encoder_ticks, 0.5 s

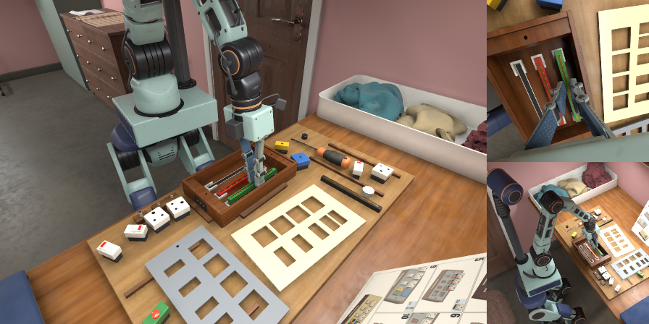R joints -2 15 12 132 -6 25 -79, 406 87 843, 14 4 -99, 98 13 14, 11. Torso joints 282. Base. Camera 802 -225 1278, -65 45 -61, 58 82 -1
2028,2223,2181,3551,1981,2329,1144,11,282,0,0,2048

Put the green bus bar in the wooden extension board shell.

2007,2231,2164,3553,1954,2320,1172,0,282,0,0,2048
